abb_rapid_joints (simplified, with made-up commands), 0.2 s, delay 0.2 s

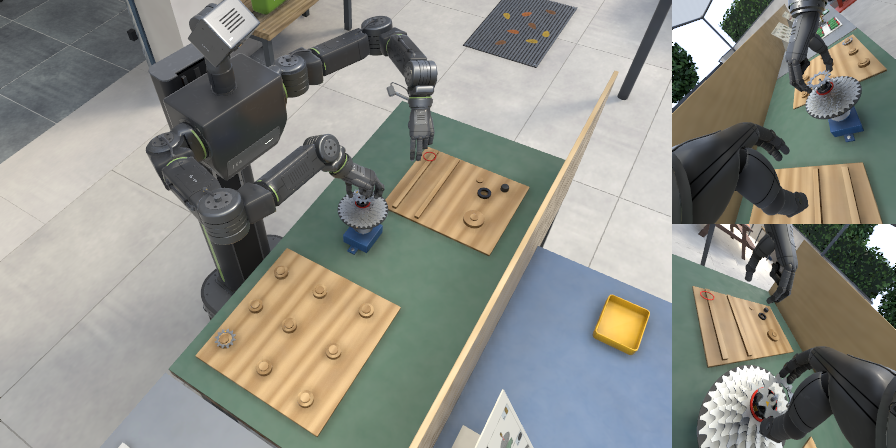R joints 101 17 -93 112 -113 65 -119, 441 97 190, 2 0 -100, 74 67 2, 53, tips 12 7 104, 20 72 105, 5 72 105, -9 34 51, -18 34 46. L joints 92 82 -80 115 105 -64 -16, 454 297 212, 1 0 -100, -67 75 -1, 49, tips 13 -8 104, 20 -70 105, 5 -70 106, -8 -33 56, -18 -33 50. Torso joints 716. Base. Camera 1067 -626 1259, -45 44 -78, 74 67 -4
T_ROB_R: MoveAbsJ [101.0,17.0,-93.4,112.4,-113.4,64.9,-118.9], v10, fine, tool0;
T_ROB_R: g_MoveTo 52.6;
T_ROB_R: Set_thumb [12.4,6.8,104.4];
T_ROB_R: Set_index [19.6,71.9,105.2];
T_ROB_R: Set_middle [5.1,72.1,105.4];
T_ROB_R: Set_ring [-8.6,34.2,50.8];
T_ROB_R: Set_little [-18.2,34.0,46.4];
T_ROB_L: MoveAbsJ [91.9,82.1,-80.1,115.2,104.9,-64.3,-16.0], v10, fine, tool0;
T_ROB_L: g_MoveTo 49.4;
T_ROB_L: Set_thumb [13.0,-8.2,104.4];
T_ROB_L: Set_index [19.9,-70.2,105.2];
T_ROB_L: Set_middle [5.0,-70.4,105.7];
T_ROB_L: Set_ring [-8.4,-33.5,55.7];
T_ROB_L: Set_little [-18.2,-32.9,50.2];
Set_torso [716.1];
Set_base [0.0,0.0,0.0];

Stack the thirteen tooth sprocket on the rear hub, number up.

T_ROB_R: MoveAbsJ [99.5,16.9,-94.6,112.8,-116.1,64.1,-117.6], v30, fine, tool0;
T_ROB_R: g_MoveTo 37.7;
T_ROB_R: Set_thumb [12.9,11.8,104.4];
T_ROB_R: Set_index [19.8,69.5,105.3];
T_ROB_R: Set_middle [5.1,69.8,105.2];
T_ROB_R: Set_ring [-8.7,34.3,50.5];
T_ROB_R: Set_little [-17.8,34.0,46.5];
T_ROB_L: Set_thumb [13.1,-8.9,104.4];
T_ROB_L: Set_index [19.9,-70.3,105.3];
T_ROB_L: Set_middle [4.9,-70.6,105.8];
T_ROB_L: Set_ring [-8.4,-33.4,55.6];
T_ROB_L: Set_little [-17.7,-33.6,49.6];
